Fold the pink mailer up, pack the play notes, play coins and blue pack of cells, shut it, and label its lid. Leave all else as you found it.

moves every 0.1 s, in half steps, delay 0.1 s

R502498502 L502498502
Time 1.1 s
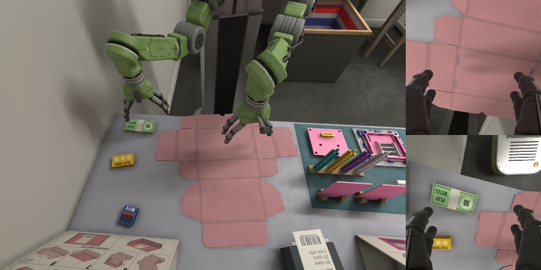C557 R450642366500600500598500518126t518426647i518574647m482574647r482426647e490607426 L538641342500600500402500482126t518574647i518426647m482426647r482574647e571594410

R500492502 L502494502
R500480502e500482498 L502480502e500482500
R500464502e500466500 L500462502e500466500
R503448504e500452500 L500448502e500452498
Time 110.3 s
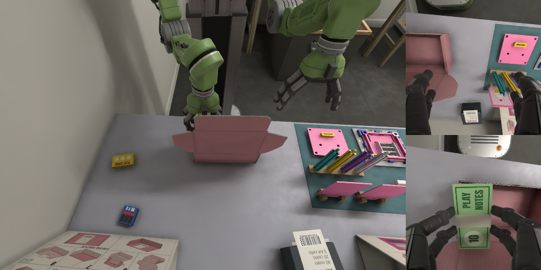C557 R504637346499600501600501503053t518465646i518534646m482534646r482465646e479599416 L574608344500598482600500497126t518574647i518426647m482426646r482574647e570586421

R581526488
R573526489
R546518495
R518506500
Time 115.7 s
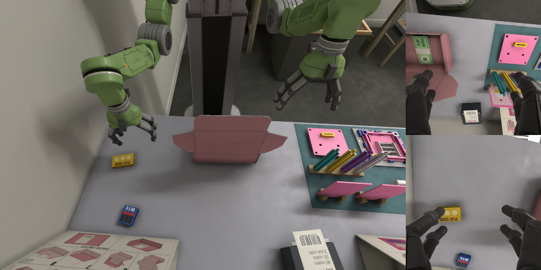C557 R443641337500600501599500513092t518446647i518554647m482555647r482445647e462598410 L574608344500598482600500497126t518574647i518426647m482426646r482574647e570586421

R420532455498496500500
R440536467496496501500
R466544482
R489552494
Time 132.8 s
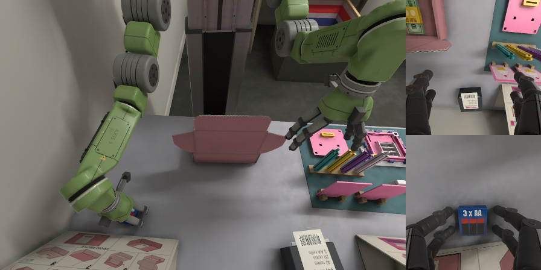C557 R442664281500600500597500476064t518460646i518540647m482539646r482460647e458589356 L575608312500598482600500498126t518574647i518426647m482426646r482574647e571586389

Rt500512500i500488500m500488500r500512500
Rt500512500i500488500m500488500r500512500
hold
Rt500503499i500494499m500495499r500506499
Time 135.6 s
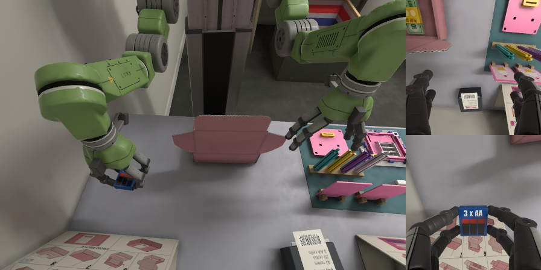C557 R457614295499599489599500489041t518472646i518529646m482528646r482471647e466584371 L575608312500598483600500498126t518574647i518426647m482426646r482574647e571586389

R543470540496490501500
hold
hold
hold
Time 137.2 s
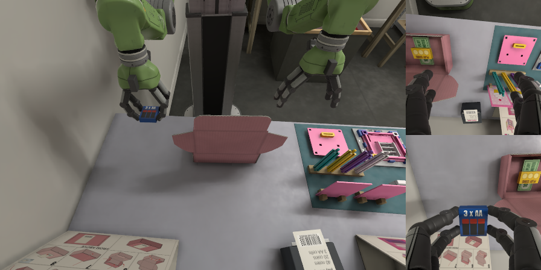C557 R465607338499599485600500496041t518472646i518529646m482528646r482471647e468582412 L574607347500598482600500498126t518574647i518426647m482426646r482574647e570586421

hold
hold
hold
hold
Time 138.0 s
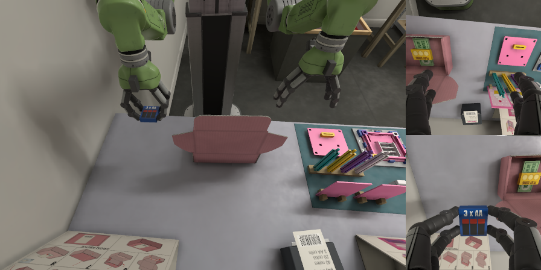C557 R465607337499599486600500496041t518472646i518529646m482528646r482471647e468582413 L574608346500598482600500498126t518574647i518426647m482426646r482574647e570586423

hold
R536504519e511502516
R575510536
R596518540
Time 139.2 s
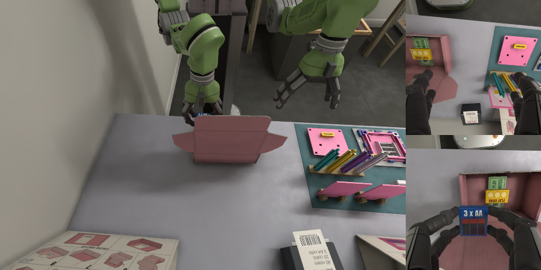C557 R503626344499600494600501496041t518472646i518529646m482528646r482471647e480592416 L574608346500598483600500498126t518574647i518426647m482426646r482574647e570586423

R562556492506500499500
R555554489506500499500
R551550490505500497500
R532532496
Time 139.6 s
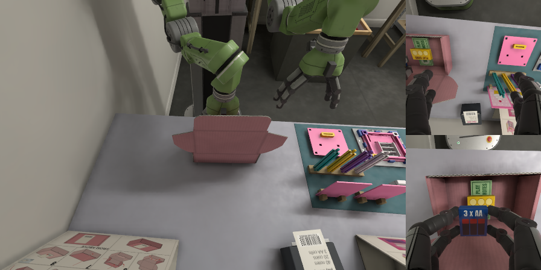C557 R517638343499600499600501497041t518472646i518529646m482528646r482471647e486596411 L575608346500598482600500498126t518574647i518426647m482426646r482574647e570586423

Re502468500
hold
R496496501
Re498464500
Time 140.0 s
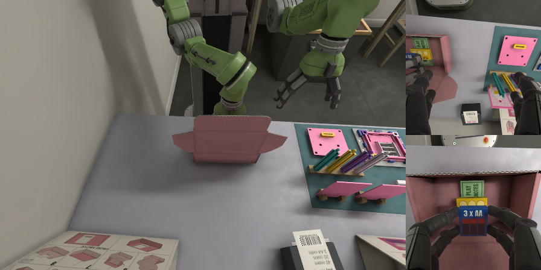C557 R521643342500600500600500497041t518472646i518529646m482528646r482471647e487597410 L575608346500598482600500498126t518574647i518426647m482426646r482574647e570586423

hold
Re498464500
R498498498
hold
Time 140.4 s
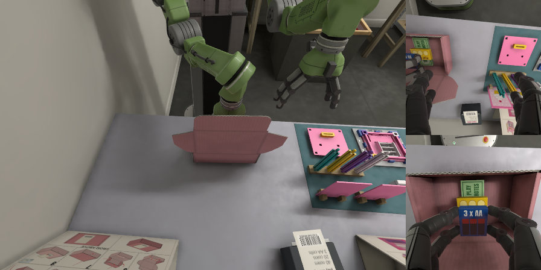C557 R521643342500600500600500497041t518472646i518529646m482528646r482471647e487597410 L575608346500598483600500498126t518574647i518426647m482426646r482574647e570586423

hold
hold
R499538504
R499574506
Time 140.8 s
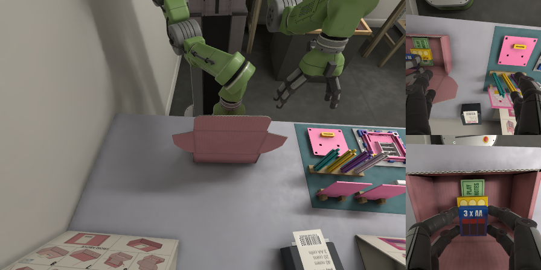C557 R521643342500600500600500497041t518472646i518529646m482528646r482471647e487597410 L575608346500598482600500498126t518574647i518426647m482426646r482574647e570586423

R500576508
R501546504t500508498i500488497m500488497r500512497
R498520502t500503499i500496499m500496499r500504499
Rt500499500i500501500m500501500r500499500
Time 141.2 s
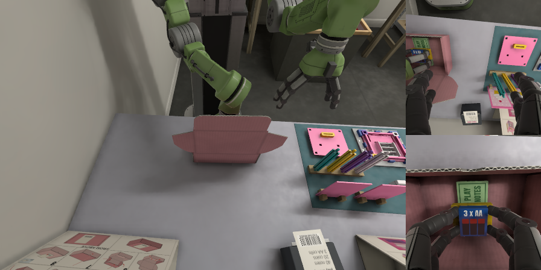C557 R521656342500600500600500497041t518472647i518529646m482528646r482471647e486600411 L575608346500598483600500498126t518574647i518426647m482426646r482574647e570586423

Rt500499500i500501500m500501500r500499500
Rt500498500i500502500m500502500r500498500
Rt500498500i500502500m500502500r500498500
Rt500494500i500505500m500506500r500494500
Rt500493500i500506500m500506500r500493500
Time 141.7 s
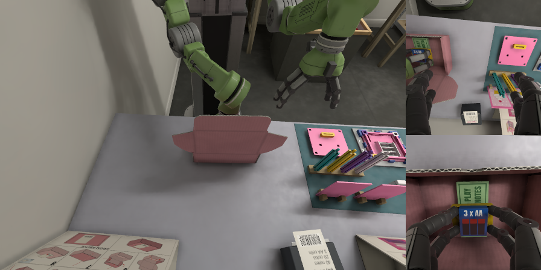C557 R521656343500600500600500497046t518469647i518532647m482531646r482469647e486600412 L575608346500598482600500498126t518574647i518426647m482426646r482574647e570586423

Rt500495500m500505500r500493500
Rr500495500
hold
Rr500500499
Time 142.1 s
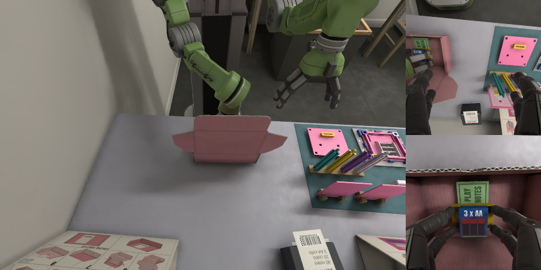C557 R521656343500600500600500497058t518463647i518537647m482537646r482462647e486600412 L575608346500598483600500498126t518574647i518426647m482426646r482574647e570586423

Rr500501500
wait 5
R501500504
hold
hold
Rr500501500
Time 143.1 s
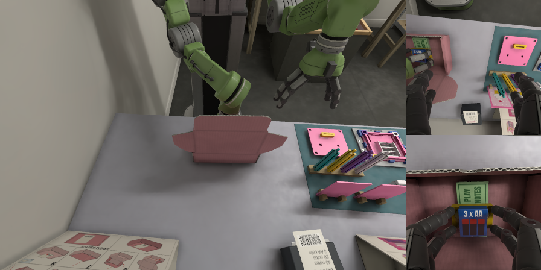C557 R521656343500600500600500497058t518463647i518537647m482537646r482462647e486600412 L575608346500598483600500498126t518574647i518426647m482426646r482574647e570586423

hold
R498492502t500503500i500497500m500497500r500503500 L496502503500504500500t500497500i500503500m500503500r500497500
R498454502t500505500i500495500m500495500r500505500e500498500 L489516508502526498500t500495500i500505500m500505500r500495500e498496511
R498414500500498500500t500505500r500505500e501496496 L480530512503548495500t500495500m500505500r500495500e496492521
R498396502496484503500t500505500i500495500m500495500r500505500e506492489 L475540515505560495500t500496500i500504500m500505500r500496500e495488524
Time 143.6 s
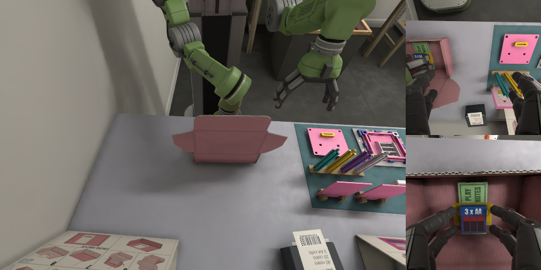C557 R521651343500600499600500497052t518466647i518534647m482534646r482465647e486600412 L573610346499599484599499486124t518570647i518430647m482430647r482570647e570586423

R495402505495466505500t500505500i500495500m500495500r500505500e508490490 L472540514505564495500t500497500i500504500m500505500r500496500e495494517
R493410507493450505500t500505500i500495500m500495500r500505500 L472540514505564495500t500497500i500504500m500505500r500496500
R491414508491440506500t500505500i500495500m500495500r500505500 L472542512505564493500t500497500i500504500m500504500r500496500
R490418510489434506500t500505500i500495500m500495500r500505500 L471542510505562493500t500497500i500503500m500504500r500496500
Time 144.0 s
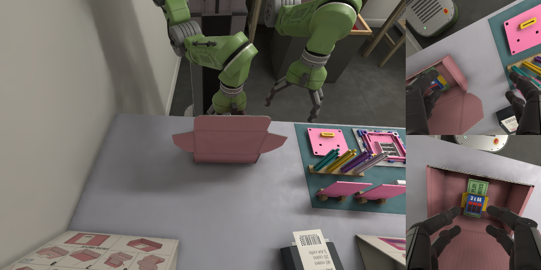C557 R520631344499600494597503522040t518472647i518529647m482528647r482471647e487598411 L568619349496599489583497444115t518565647i518435647m482437647r482565647e569585427

R490418510489432508500t500505500i500495500m500495500r500505500 L471540510505562495500t500497500i500503500m500504500r500496500
R490418510489432508500t500505500i500495500m500495500r500505500 L469540510505564495500t500497500i500503500m500504500r500496500
R489418508487434509500t500505500i500495500m500495500r500505500 L469540508503564495500t500497500i500503500m500505500r500496500
R494426499488434511500t500505500i500495500m500495500r500505500 L467540507503562495500t500497500i500503500m500505500r500496500
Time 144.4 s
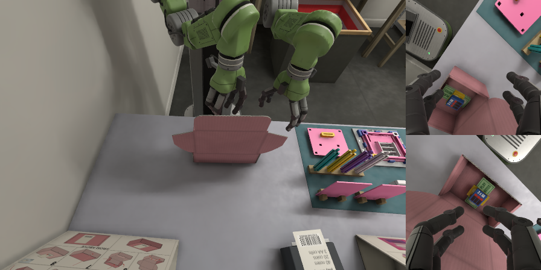C557 R518615345499599485576511564028t518479647i518523647m482523646r482476647e487590414 L562628351497600495549497413107t518561647i518439647m482441647r482560647e567586428

R498432490491434514500t500505500i500495500m500495500r500505500 L467540507505562495500t500497500i500503500m500505500r500496500
R501436485491436516500t500505500i500495500m500495500r500505500 L467540507505562495500t500497500i500503500m500505500r500496500
R501436485489436516500t500505500i500495500m500495500r500505500 L469542506503556495500t500497500i500503500m500505500r500496500
R501438485489436516500t500505500i500495500m500495500r500505500 L476544505502536498500t500497500i500503500m500505500r500496500
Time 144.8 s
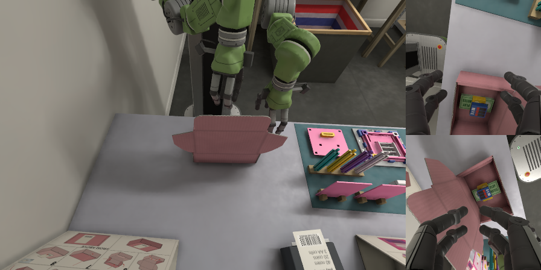C557 R518601343498597477538522590016t518485647i518517647m482517647r482482647e487581415 L555636352499600500507500400099t518557647i518442647m482447647r482555647e566587428

R500442482491440514500t500505500i500495500m500495500r500505500 L487544505t500497500i500503500m500505500r500496500
R499460464494462509500t500505500i500495500m500495500r500505500 L495536503t500496500i500504500m500505500r500496500
R499484443496484503500t500505500i500495500m500495500r500505500 L498528502t500496500m500505500r500496500
R498496431t500505500i500495500m500495500r500505500 L500516500t500496500i500504500m500505500r500496500
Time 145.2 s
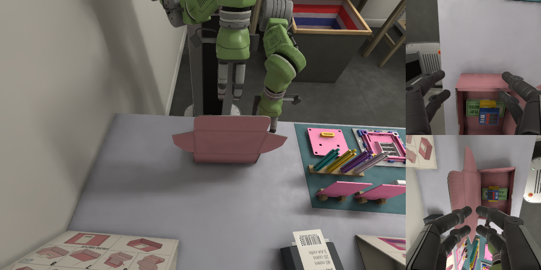C557 R518591336499596471504529596004t518491647i518511647m482511647r482488647e488574412 L553645352500600500496500400091t518553647i518446647m482453647r482551647e565590428

R499498433t500504500i500495500m500495500r500505500 Lt500497500i500504500m500505500r500495500
R500498457i500495500m500495500r500505500 Lt500497500i500504500m500505500r500494501
R499498484t500504498i500494498m500495498r500505498 Lt500496500i500504500m500505500r500494501
R498498500498502500500t500506498i500493497m500494497r500507497 Lt500496500i500504500m500505500r500494501
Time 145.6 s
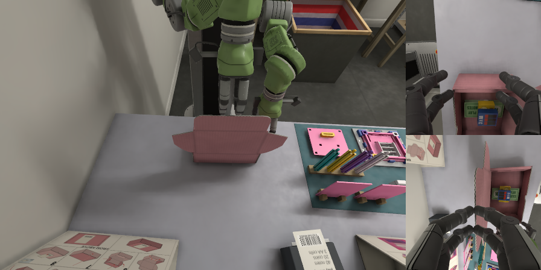C557 R518591325499596472503528596000t518494647i518508648m482506647r482493647e490572402 L553645351499600498496498400083t518549647i518450647m482459647r482547646e565590428

Rt500505498r500506497 Lt500496500i500504500m500505500
Rm500495498 Lt500497500i500504500m500505500
Lt500496500i500504500m500501500
Rt500504498r500505498 Lt500496500i500504500r500494501
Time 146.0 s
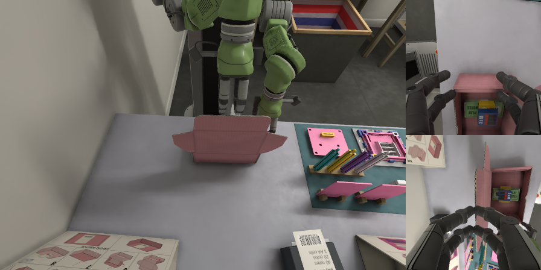C557 R517591325499596471503529596000t518495647i518507647m482506646r482493646e490572402 L553645351499600498496498400074t518544647i518455647m482462647r482548646e565591428

Ri500494497 Lt500496500i500504500
Lt500495500i500505500r500499501
Rt500503498 Lt500495500i500505500
Ri500495498r500504498 Lt500495500i500505500r500499500
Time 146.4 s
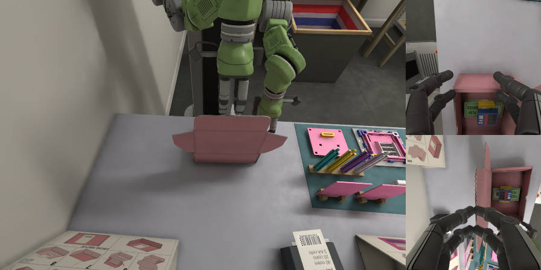C557 R518591325499596471503529596000t518495647i518508647m482506646r482493646e490572402 L553645351499600498496498400063t518539647i518460647m482462647r482548646e565591428

Rm500496498 Lt500495500i500505500r500499500
Lt500495500i500505500
Lt500495500i500505500r500499501
Lt500495500i500505500
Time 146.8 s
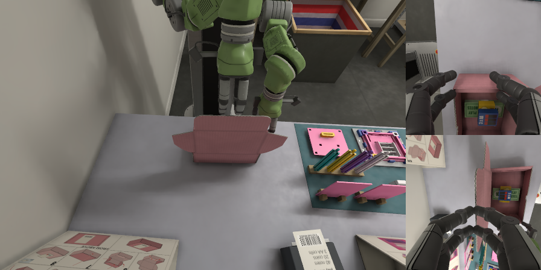C557 R518591325499596471503529596000t518495646i518507647m482506646r482493646e490572402 L553645352499600498496498400051t518533647i518466647m482463647r482548646e565591428

Lt500494500i500506500
Rt500503498 Lt500494500i500506500
Lt500494500i500506500
Lt500494500i500506500
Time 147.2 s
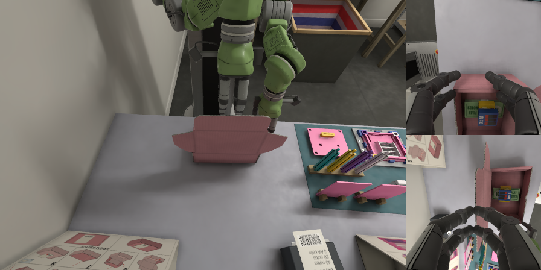C557 R518591325499596471503529596000t518495646i518507647m482506646r482493646e490572402 L553645352499600498496498400038t518525647i518472647m482463647r482549646e565591428

Rt500503499i500496498r500504498 Lt500494500i500506500
Lt500494500i500506500
Lt500494500i500506500
Lt500494500i500506500
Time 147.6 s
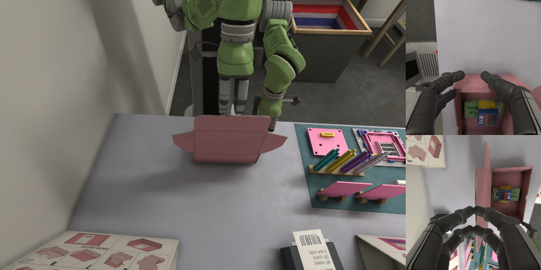C557 R518591325499596471503529596000t518495646i518507647m482506646r482493646e490572402 L553645352499600498496498400023t518518647i518479647m482463647r482548646e565591428

Lt500494500i500506500
Rt500502498 Lt500494500i500506500
R500502502m500497498 Lt500494500i500506500
R500510502 Lt500494500i500506500
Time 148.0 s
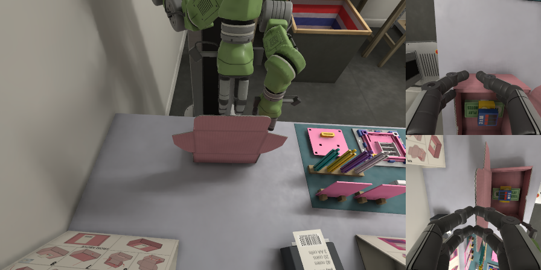C557 R518591325499596471503529596000t518494646i518507646m482506646r482493646e490572402 L553645352499600498496498400009t518510647i518486647m482463647r482549646e565591428

R500520500r500503498 Lt500495500i500506500
R500524500t500503499 Li500506500
R498520502 Lt500497499i500504498m500504500r500495501
R499512506 Lt500490495i500514493m500515498r500483500
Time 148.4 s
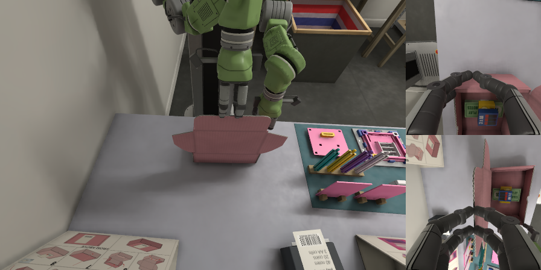C557 R518595325499596471503529596000t518494646i518507646m482506646r482493646e490574403 L553645352499600498496498400000t518505647i518492648m482463647r482548646e565591428

R500508510t500505498i500493497m500493497r500507497 Lt500488494i500516492m500518497r500480499
R499510516t500506498 Lt500496498i500505498m500506499r500492500
R500514522r500507498 Lt500497499
R500518529i500492497m500493498 Lt500498499i500504498r500500501
